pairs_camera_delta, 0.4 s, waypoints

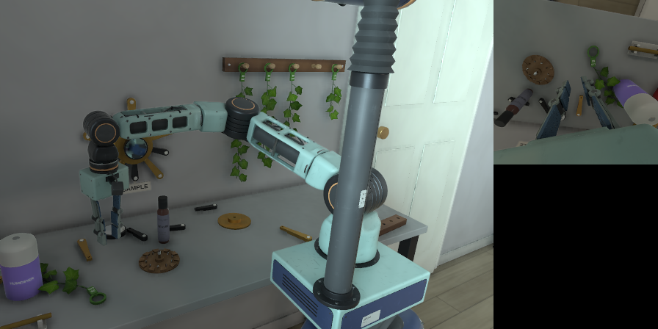R -350 174 940, -9 91 41, -59 28 -75, 29. Base. Camera 635, 5 -94 -32

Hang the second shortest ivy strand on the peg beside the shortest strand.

position x=-37 y=+88 z=-12 rotation rx=-5.4 ry=+9.2 rz=+1.3 | base forward=+0 left=+0 turn_left=+0.0
